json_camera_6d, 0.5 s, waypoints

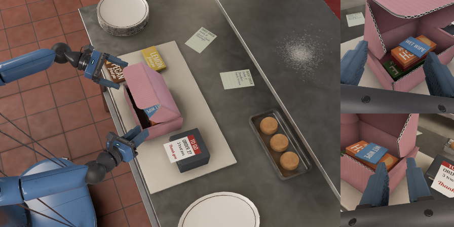R -100 63 1341, 63 -54 56, 76 28 -58, 28. L -181 -140 1416, 93 34 15, -28 90 -32, 81. Base. Camera 1327, 4 -50 -86
{"right": {"position": [-0.100, 0.063, 1.341], "rotation": [-0.159, -0.790, -0.592, 0.763, 0.282, -0.581], "gripper": 0.028}, "left": {"position": [-0.181, -0.140, 1.416], "rotation": [0.250, -0.257, -0.934, -0.277, 0.905, -0.324], "gripper": 0.081}, "base": [0.000, 0.000, 0.000]}

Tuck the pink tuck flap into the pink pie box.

{"right": {"position": [-0.077, 0.095, 1.336], "rotation": [-0.457, -0.786, -0.416, 0.683, -0.010, -0.730], "gripper": 0.028}, "left": {"position": [-0.163, -0.165, 1.365], "rotation": [0.286, -0.187, -0.940, -0.578, 0.749, -0.325], "gripper": 0.082}, "base": [0.000, 0.000, 0.000]}
